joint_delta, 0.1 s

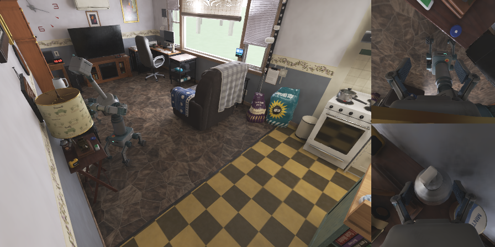R joints 122 35 -110 104 -137 54 -99, 709 -107 729, 75 14 -65, 18 -98 0, 88. L joints 142 39 -89 116 -60 97 -101, 436 122 895, 0 0 -100, 0 -100 0, 96. Torso joints 98. Base. Camera 1575 1529 1993, -77 -26 -59, -32 95 0

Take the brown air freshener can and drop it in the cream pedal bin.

R501500500498503499498464 B500500500
